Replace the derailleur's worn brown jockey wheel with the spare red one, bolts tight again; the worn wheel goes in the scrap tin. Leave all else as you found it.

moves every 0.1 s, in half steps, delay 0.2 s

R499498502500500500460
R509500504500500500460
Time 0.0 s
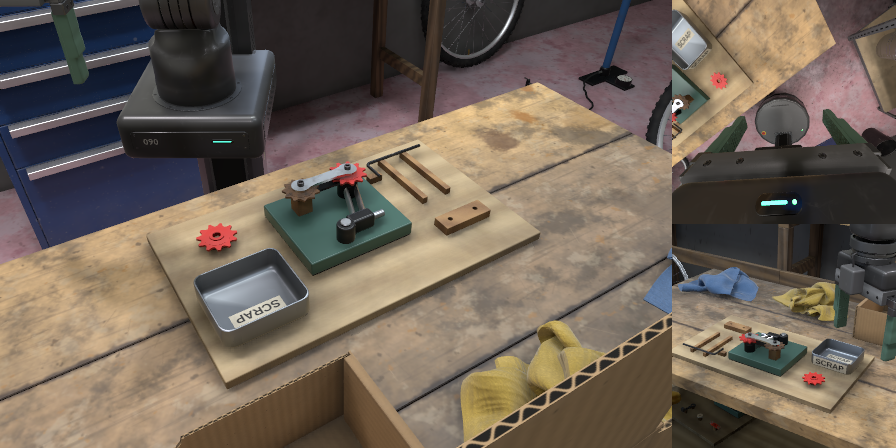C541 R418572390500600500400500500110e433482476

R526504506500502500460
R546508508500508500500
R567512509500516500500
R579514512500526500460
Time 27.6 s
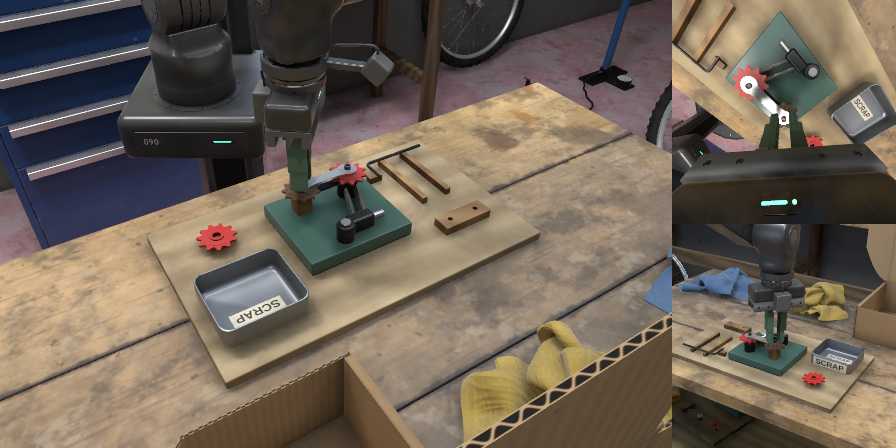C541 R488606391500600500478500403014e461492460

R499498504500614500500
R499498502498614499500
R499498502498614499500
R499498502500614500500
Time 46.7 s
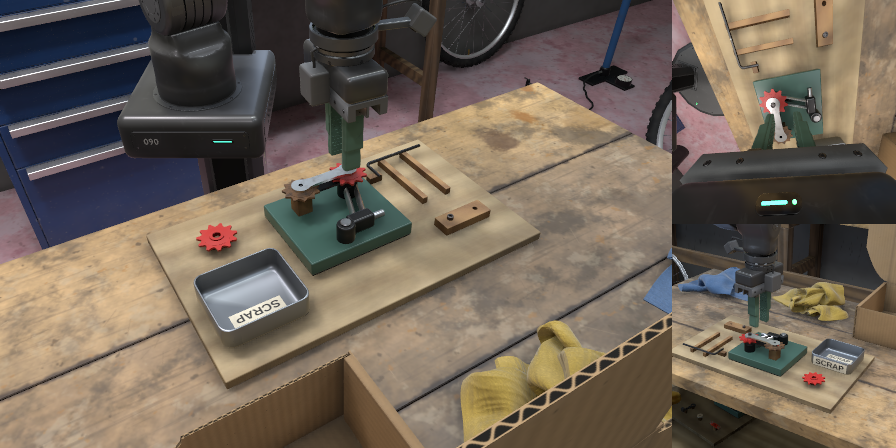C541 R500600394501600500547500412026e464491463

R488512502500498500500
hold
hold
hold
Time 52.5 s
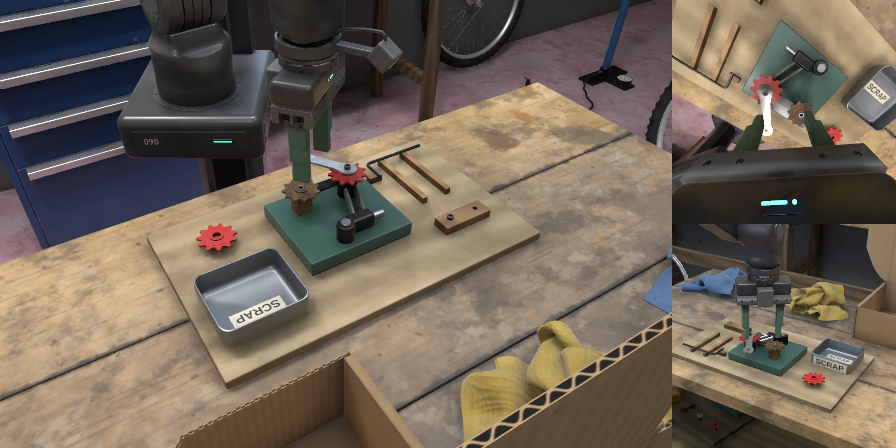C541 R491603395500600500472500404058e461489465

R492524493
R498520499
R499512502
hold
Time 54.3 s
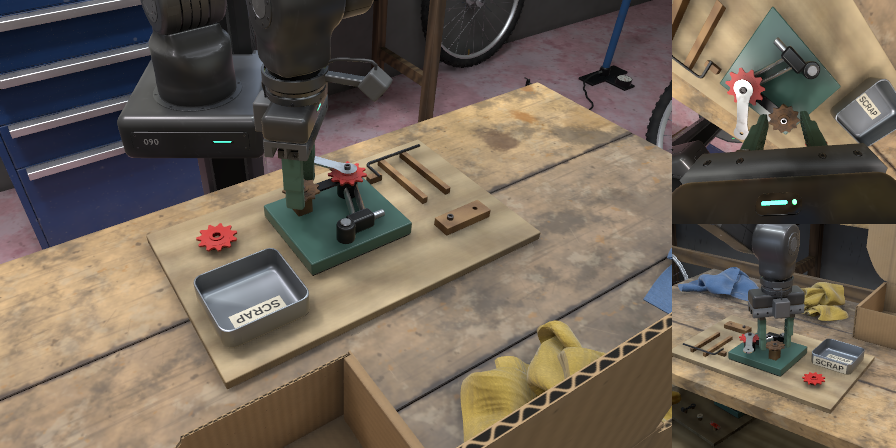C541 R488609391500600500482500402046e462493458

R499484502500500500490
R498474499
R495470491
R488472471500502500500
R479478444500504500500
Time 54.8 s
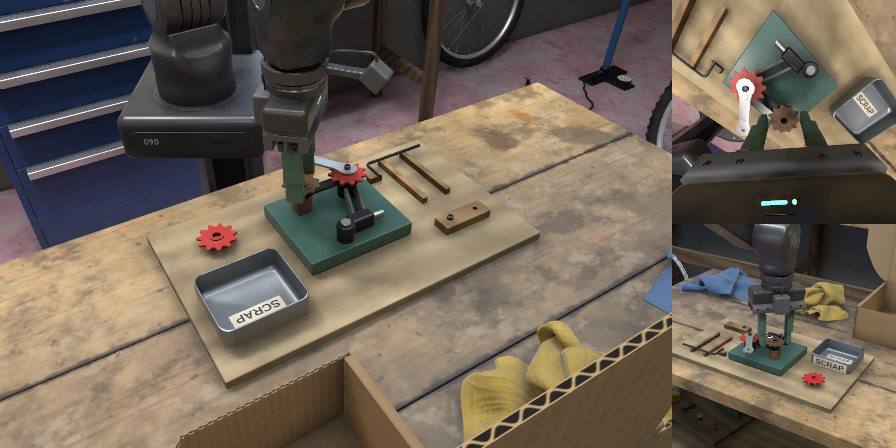C541 R488606391500600500482500402046e461492460

R471486422500506500500
R467494410500510500500
R467502410498510499500
R467506414498508499500
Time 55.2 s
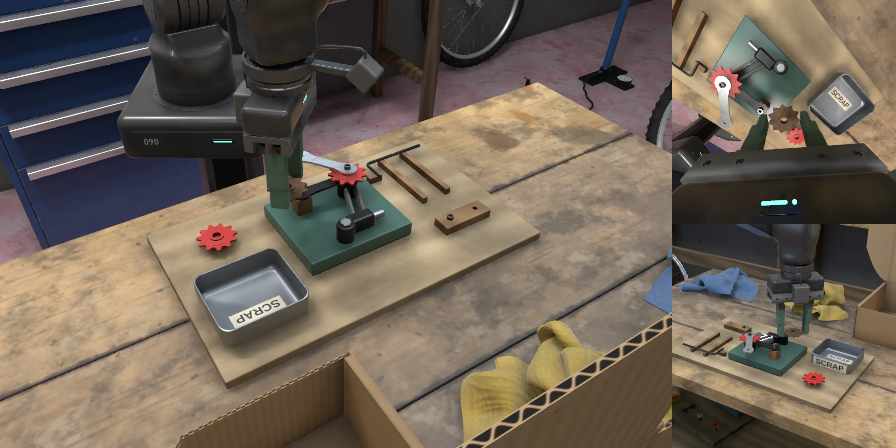C541 R484601379500600500479500402046e460494454

R474516430500508500500
R480528451
R489532472498502499500
R496526490
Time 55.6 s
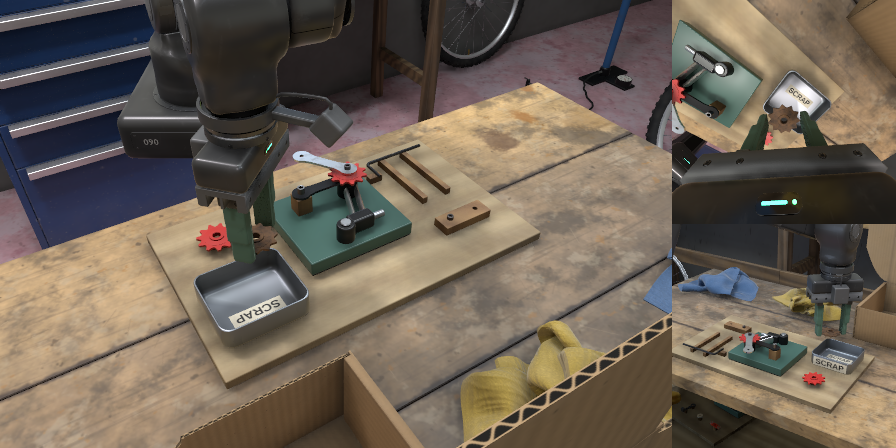C541 R478603360500600501473501404046e460502440

R497516501
hold
R499500502
hold
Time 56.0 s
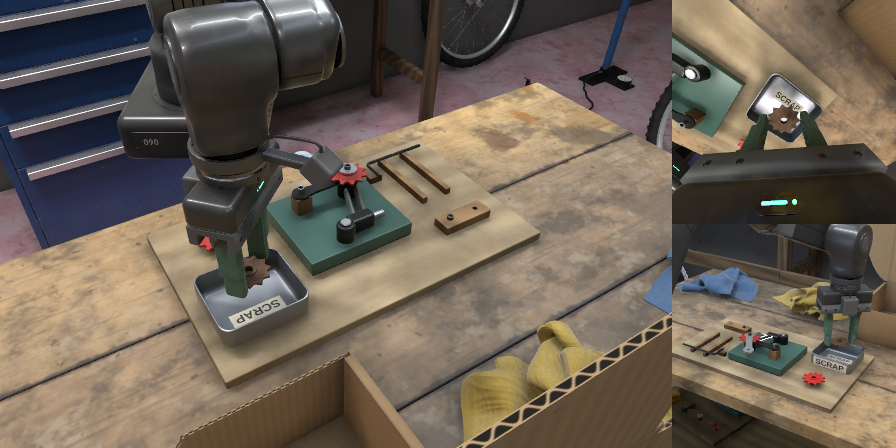C541 R477609356500600500472500404046e460506436

hold
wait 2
R497514501
R497528501
R499536502
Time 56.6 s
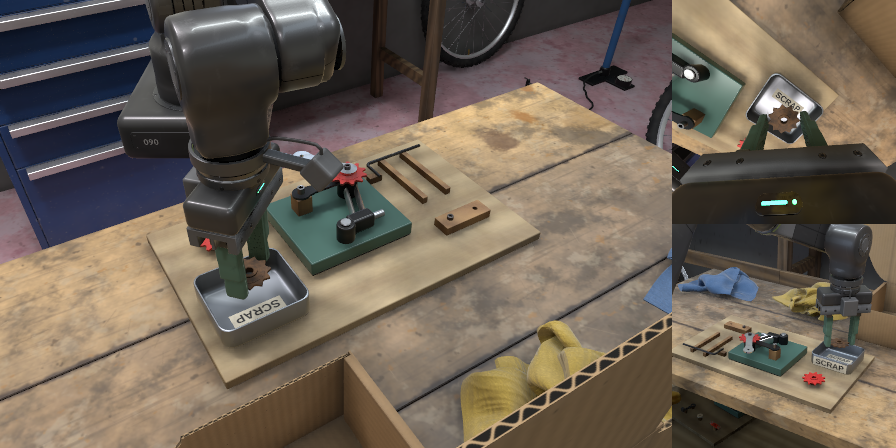C541 R477610356500600500472500404046e461506436

R499536502
R499530504
R497520503
hold
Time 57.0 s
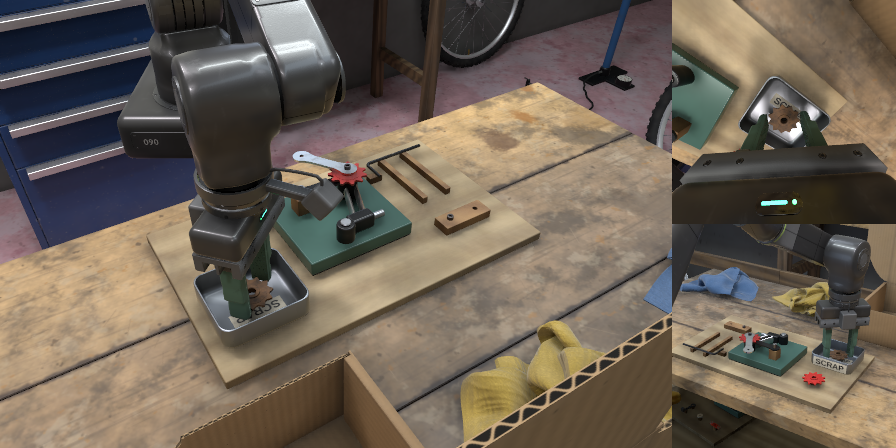C541 R477618356500600500472500404046e462509433

R499500502
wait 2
R499498502500500500510
R499498502500500500508
hold
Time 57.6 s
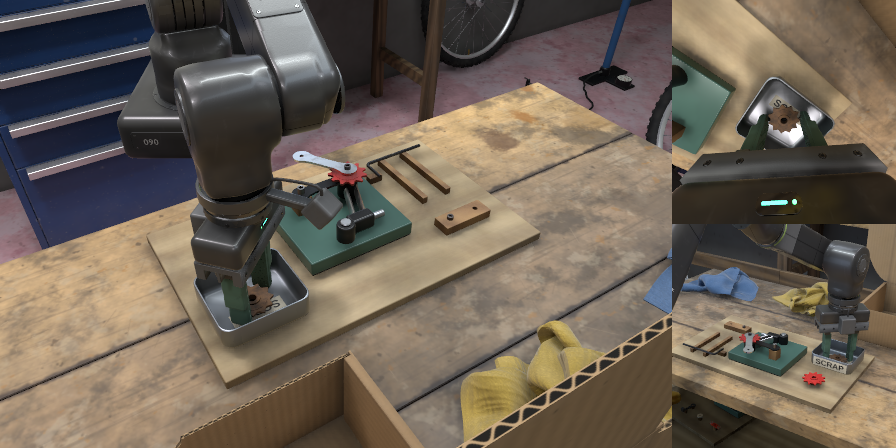C541 R477620356500600500472500404046e462510432

hold
R497490501
R497476501
R497460503500502500500
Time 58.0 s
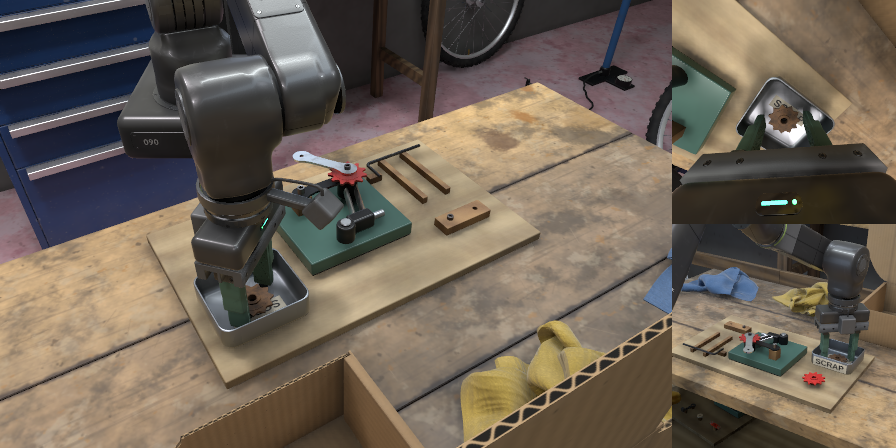C541 R477620356500600500472500404054e462510432

R494450509500506500500
R484452530500524500500
R468462560500552500500
R456476577500572500500
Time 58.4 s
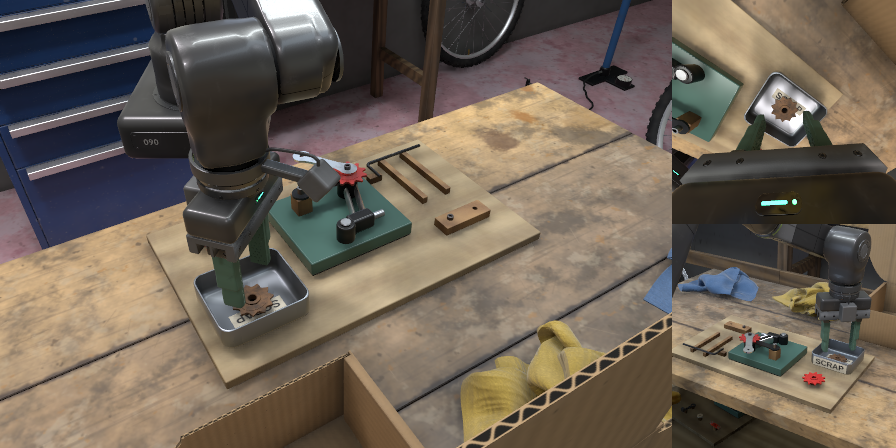C541 R476611357500600500467500405054e461507435

R455492581500580500500
R461506573500570500500
R469516557500548500500
R479522537502526501500
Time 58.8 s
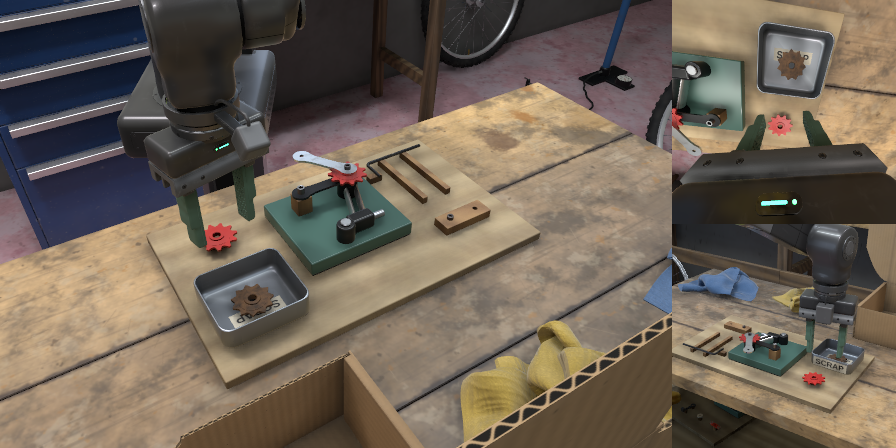C541 R467607374500600500424500436054e455496447

R491522518502510501500
R497516507
R499508504
hold
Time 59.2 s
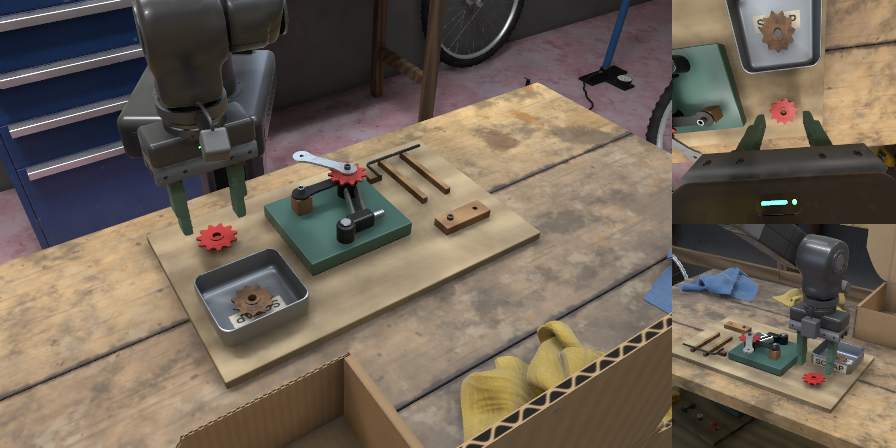C541 R463612380500600500413500450054e453494451

hold
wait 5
R501498503
hold
R499498502
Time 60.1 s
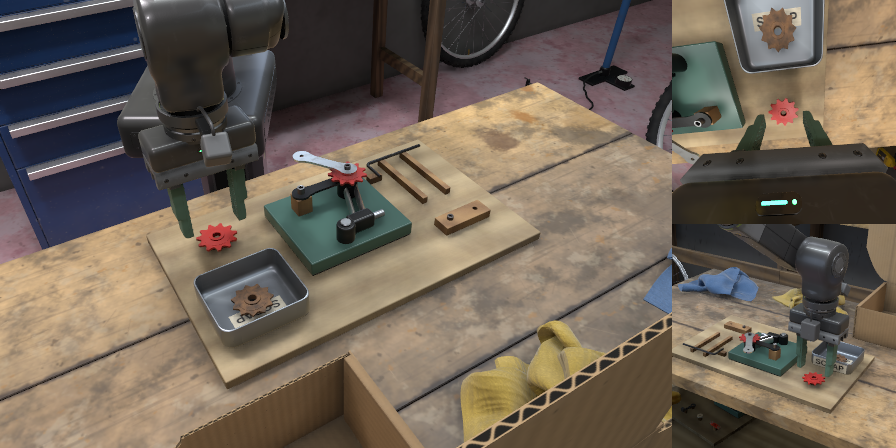C541 R463613380500600500414500450054e453494450

hold
R499500502500500500506
R499514502
R499526502
R499526502
R499520504
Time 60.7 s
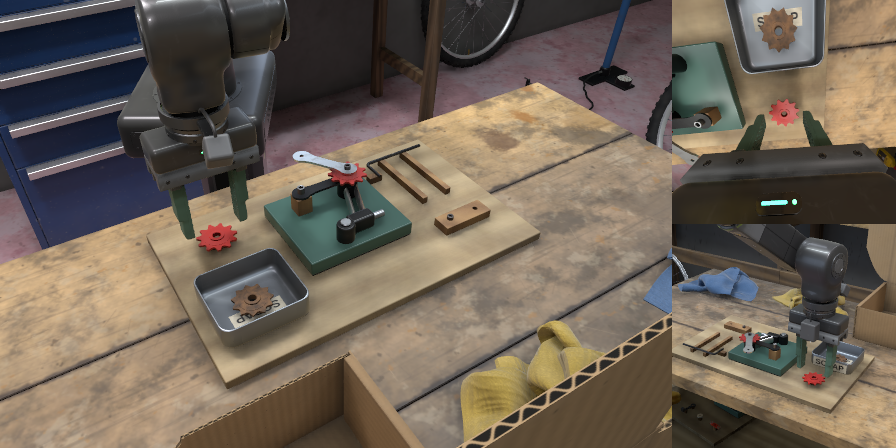C541 R463614380500600501414500450054e453495449

R499512504
hold
hold
hold
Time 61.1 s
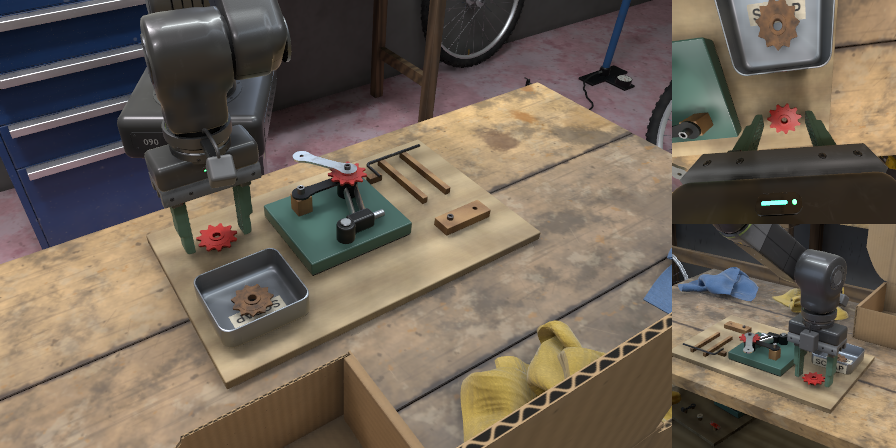C541 R463619380500600501414500450060e454496447

R499498502498500499460
R499498502498500499460
R499498502500500500460
hold
R499498502500500500460
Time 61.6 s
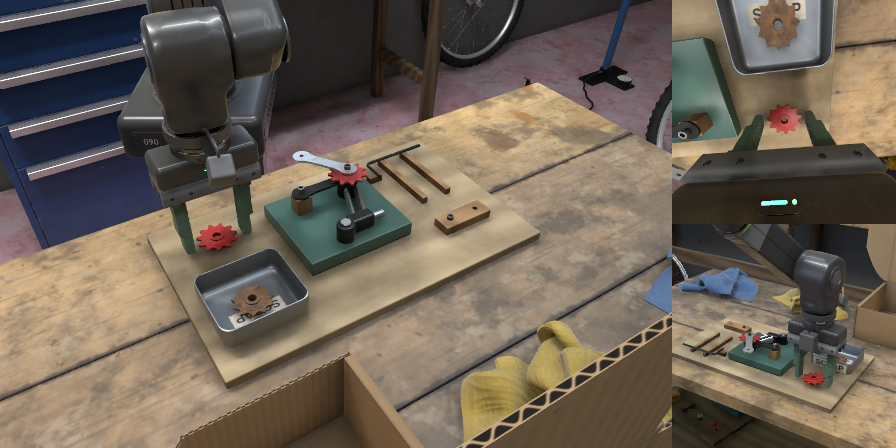C541 R463619381500600500414500450060e454496447

R499498502500500500490
R499494502500500500490
R499486502500500500490
R499476502
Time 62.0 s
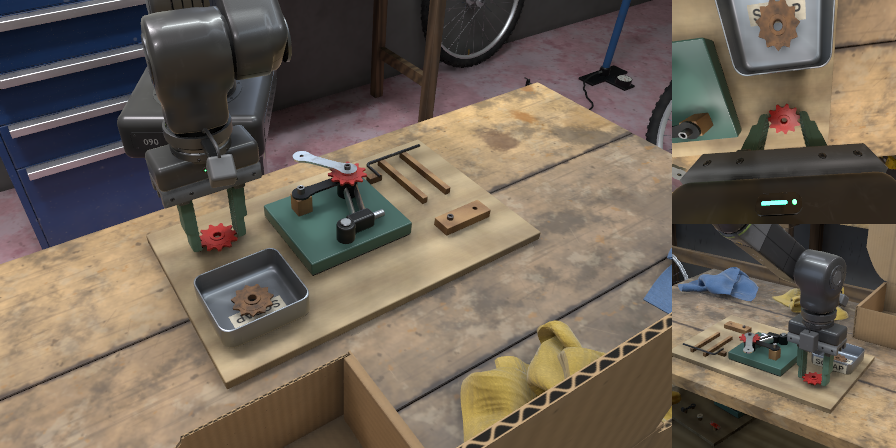C541 R463619380500600500414500450044e455496447

R499470502500498500500
R502456505500486500500
R512436507500466500500
R535434516500444500500
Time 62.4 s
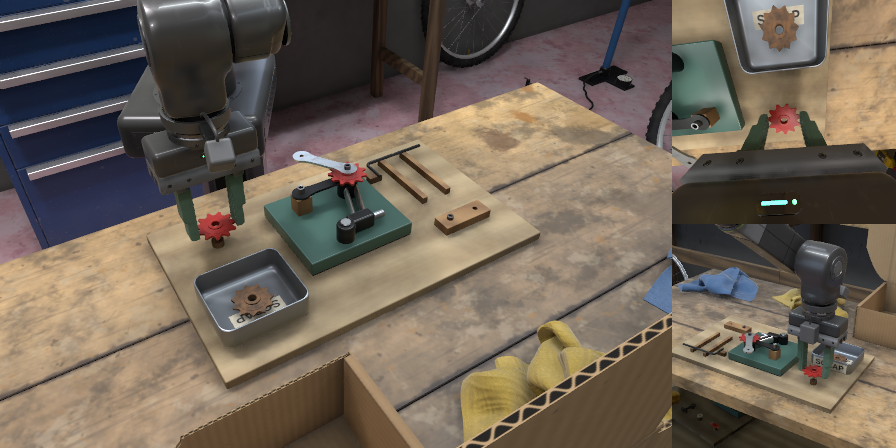C541 R464613381500600500415500448044e454495449

R560450528500424500500
R577472535500420500500
R579492535501428498500
R568506529501446498500
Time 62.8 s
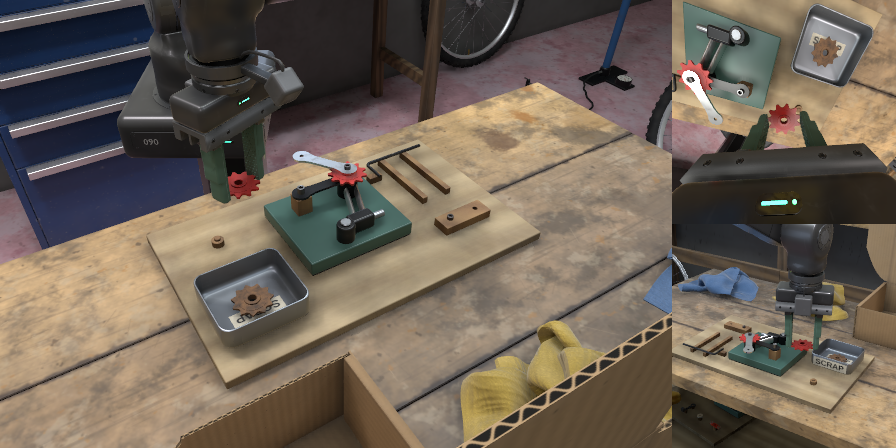C541 R474601385499600500448500415044e454491458

R551514522500466500500
R533518515500484500500
R514520508501494498500
R501516503
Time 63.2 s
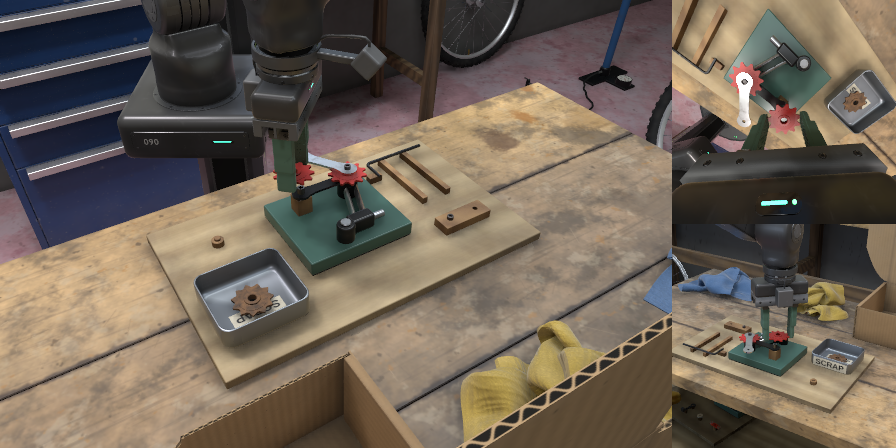C541 R487603390499600500481500402044e459491461

R497506503
hold
hold
hold
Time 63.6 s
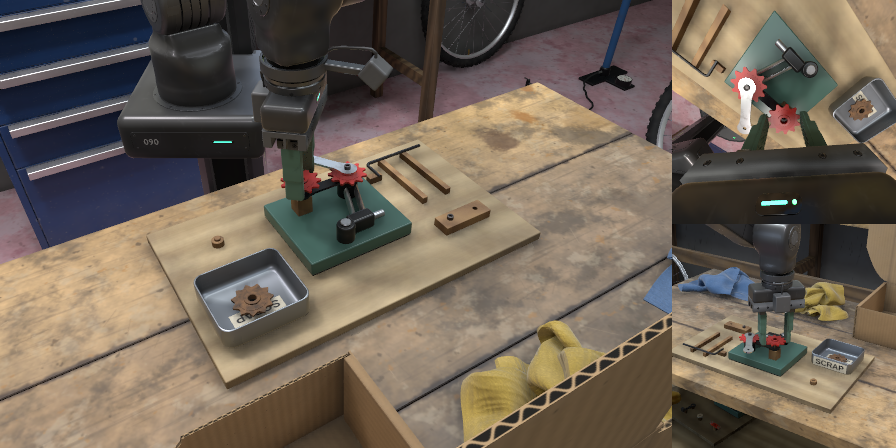C541 R488606391500600501483501402044e461492460

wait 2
R497502501
R497504501
R497506501
R499506502
R499508502
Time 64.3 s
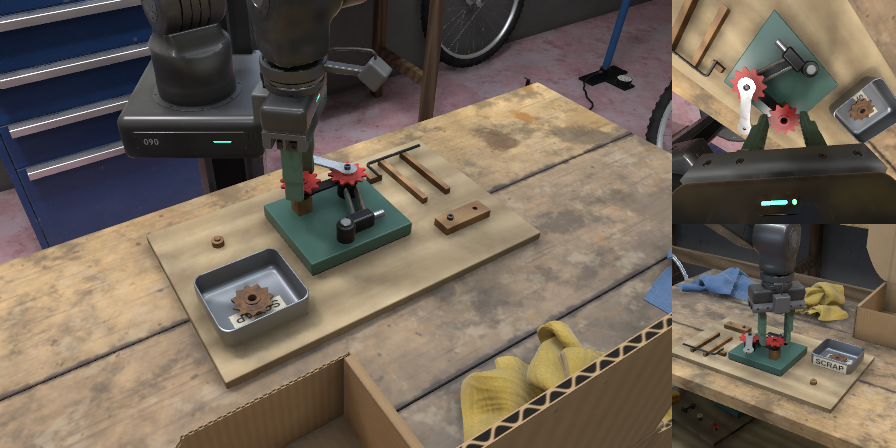C541 R488607391500600500482501402044e461492459

R499508502
R497508501
hold
hold
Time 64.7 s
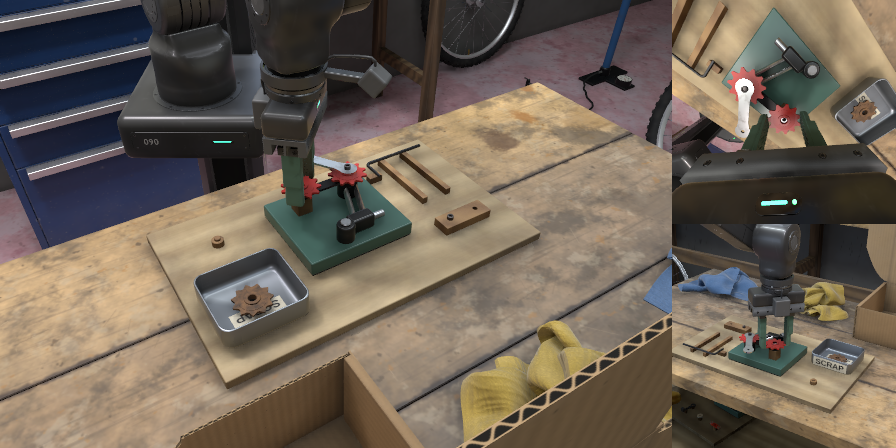C541 R488608391500600500482500402044e462492459

R499500502
hold
hold
R499500502500500500510
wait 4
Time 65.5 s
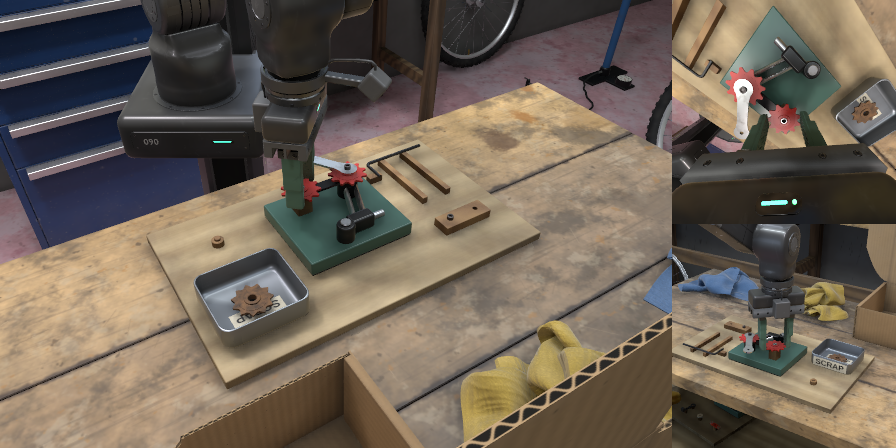C541 R488609391500600500482500402044e462493458

hold
R497490501
R497480501
R504472512498508499500
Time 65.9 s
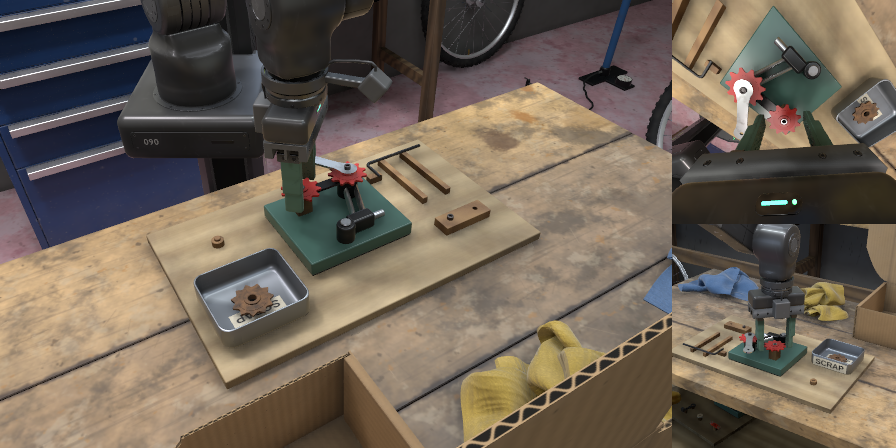C541 R488609391500600500482500402054e462493458

R512466529500520500500
R522470543500530500500
R525486551500536500500
R523498546500530500500
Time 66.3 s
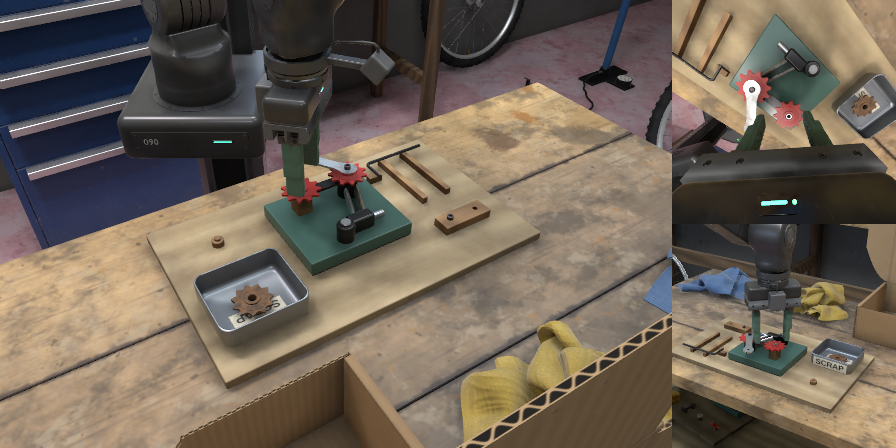C541 R490604394500600500475500403054e461490462

R516502530500516500500
R507502516
hold
R499500502
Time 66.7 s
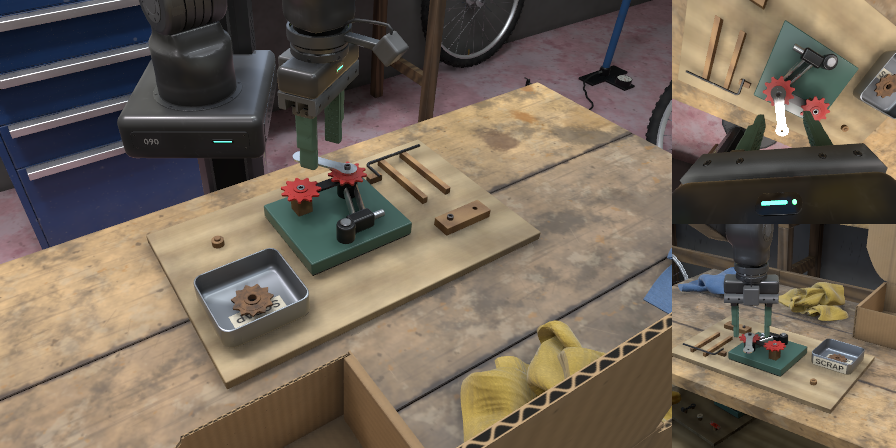C541 R495603403500600500456500410054e461488468

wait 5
R497498501
hold
hold
R497510501500502500472
R497520501
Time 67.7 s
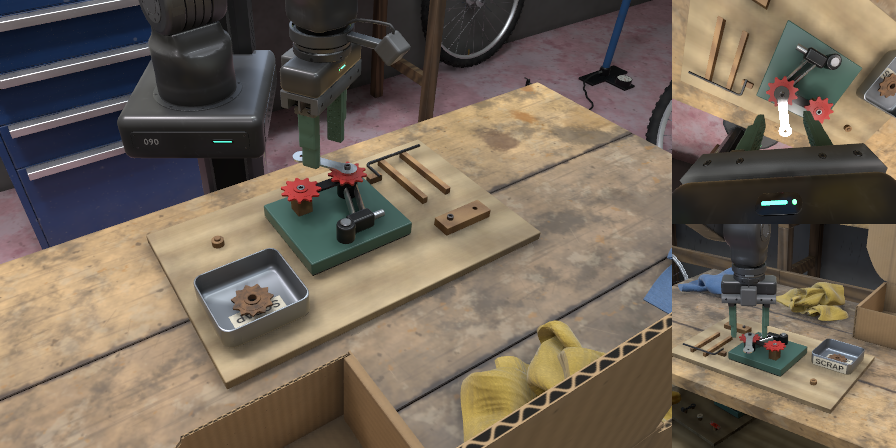C541 R495603403500600500456500410054e461488469

R499520502
R499516502
hold
R497502501
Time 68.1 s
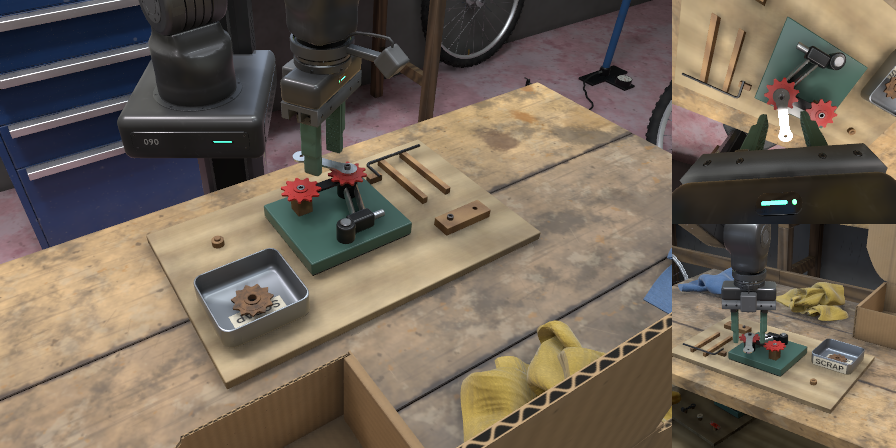C541 R495607403500600500455500411035e462489467

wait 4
R499498502500500500474
hold
hold
hold
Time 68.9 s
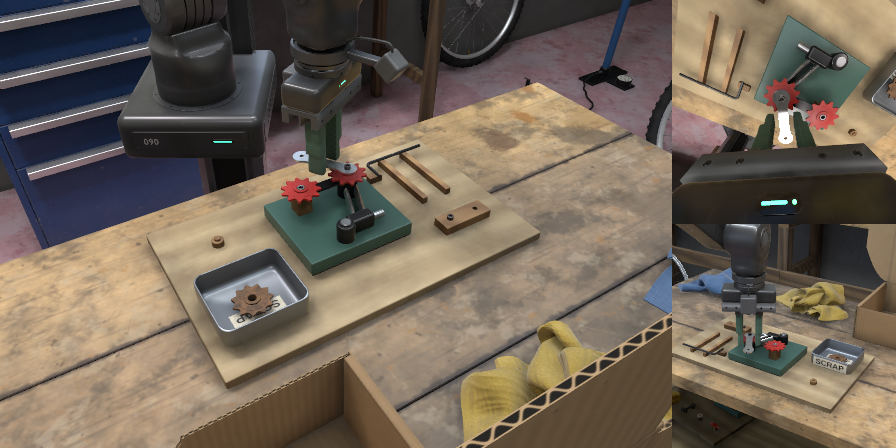C541 R495607403500600500455500411026e463490466

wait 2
R497498501
R497496501502500505500
R496496499502490505500
R496498494501476503500
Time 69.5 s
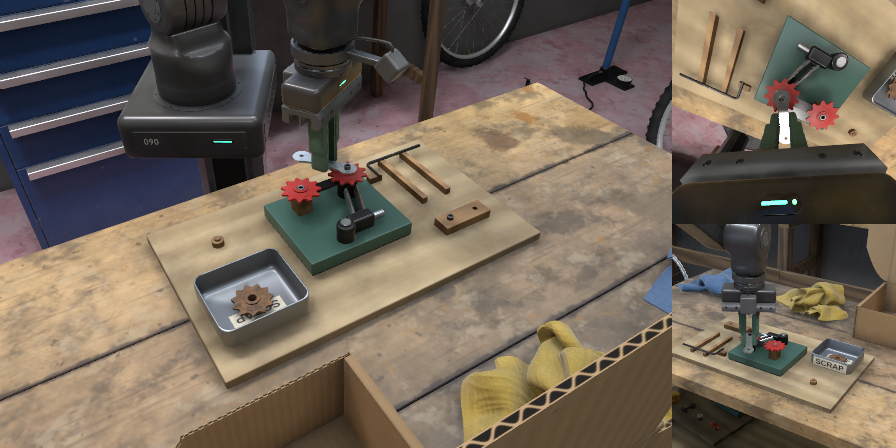C541 R495607403500600500455500411013e463490466

R495498491500466500500
R495498491500462500500
R495498491500462500500
R497498490500464500500
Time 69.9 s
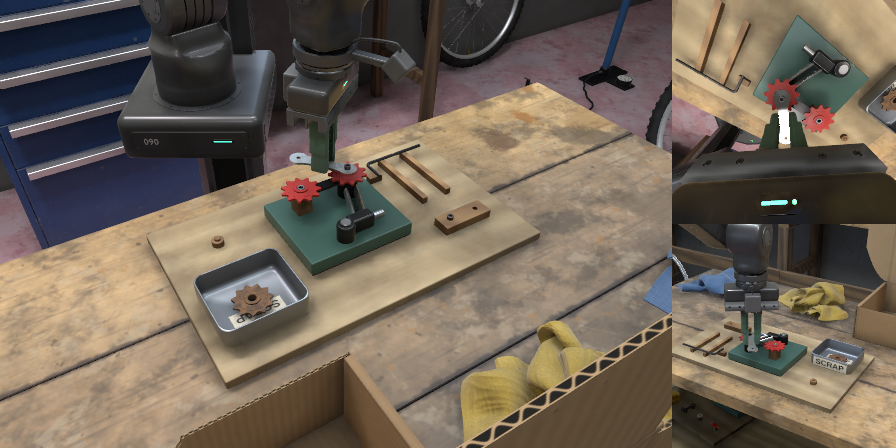C541 R495607402497600501470500405013e464490465

R497498490500464500500
R497498490498462499500
R497498490498462499500
R499498491500464500500
